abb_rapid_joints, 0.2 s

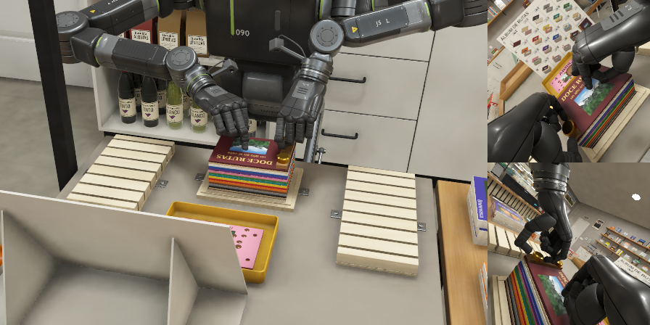R joints 87 35 -90 118 -161 36 -116, 500 61 884, 36 43 -83, 52 64 56, 0, tips 21 44 80, 17 48 124, 6 43 74, -10 40 66, -23 39 60. L joints 127 51 -118 127 65 -58 70, 466 153 881, 0 0 -100, -96 27 0, 19, tips 17 -23 107, 17 -70 108, 6 -44 74, -10 -41 63, -22 -39 58. Torso joints 185. Camera 1547 304 1531, -82 -19 -54, -24 97 2
T_ROB_R: MoveAbsJ [86.9,35.4,-89.6,117.5,-160.8,35.7,-115.5], vmax, fine, tool0;
T_ROB_R: g_MoveTo 0.0;
T_ROB_R: Set_thumb [21.3,44.0,80.4];
T_ROB_R: Set_index [17.2,47.5,124.4];
T_ROB_R: Set_middle [6.0,43.5,74.4];
T_ROB_R: Set_ring [-9.9,39.9,66.2];
T_ROB_R: Set_little [-22.6,38.5,59.6];
T_ROB_L: MoveAbsJ [127.0,50.5,-118.2,127.0,65.1,-57.6,69.9], vmax, fine, tool0;
T_ROB_L: g_MoveTo 18.6;
T_ROB_L: Set_thumb [17.4,-23.4,106.9];
T_ROB_L: Set_index [16.8,-70.3,108.0];
T_ROB_L: Set_middle [6.4,-43.9,73.8];
T_ROB_L: Set_ring [-9.9,-40.9,63.2];
T_ROB_L: Set_little [-21.7,-38.9,57.7];
Set_torso [184.5];

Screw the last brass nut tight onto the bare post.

T_ROB_R: MoveAbsJ [86.2,34.8,-90.8,116.6,-160.6,36.2,-115.9], vmax, fine, tool0;
T_ROB_R: Set_thumb [21.3,44.1,80.5];
T_ROB_R: Set_index [21.2,28.4,114.4];
T_ROB_R: Set_middle [5.8,43.5,74.5];
T_ROB_R: Set_ring [-9.6,39.5,66.9];
T_ROB_R: Set_little [-22.5,39.3,60.4];
T_ROB_L: MoveAbsJ [127.3,41.2,-116.7,126.9,64.7,-76.0,101.2], vmax, fine, tool0;
T_ROB_L: g_MoveTo 18.9;
T_ROB_L: Set_thumb [18.0,-22.7,106.9];
T_ROB_L: Set_index [16.7,-70.4,107.5];
T_ROB_L: Set_middle [6.4,-43.6,73.5];
T_ROB_L: Set_ring [-9.9,-40.9,65.3];
T_ROB_L: Set_little [-20.7,-38.9,59.3];
Set_torso [181.5];
